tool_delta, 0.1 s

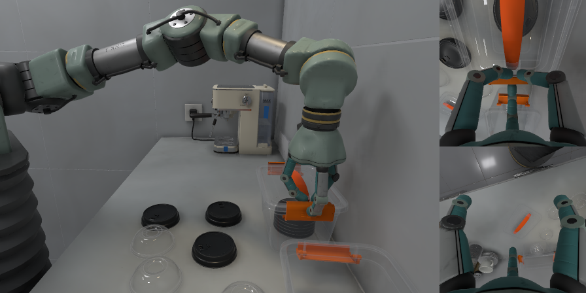R -273 122 190, 0 100 0, 73 0 69, 142, tips 0 -82 147, 71 41 147, -71 41 147. L 170 251 446, 2 100 7, 88 -5 48, 18, tips 0 16 140, 12 -1 139, -18 -12 144. Camera 1275, 0 31 95, 100 -1 0

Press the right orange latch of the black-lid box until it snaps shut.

R500501500 L501500502500500500486t500496499i494501497m514509493
